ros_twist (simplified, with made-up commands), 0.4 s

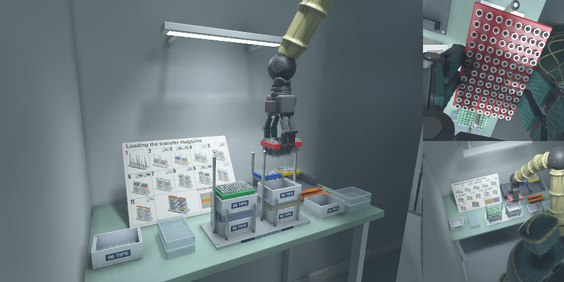R 547 -321 285, -1 -2 -100, -91 41 0, 73. Base. Camera 216 389 423, 65 -74 -18, -75 -66 0

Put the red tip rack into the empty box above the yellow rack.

twist: {linear: {x: -0.001, y: 0.001, z: -0.174}, angular: {x: 0.00, y: 0.00, z: 0.00}}
gripper: {position: 0.061}
cmd_vel: {linear: {x: 0.000, y: 0.000}, angular: {z: 0.000}}
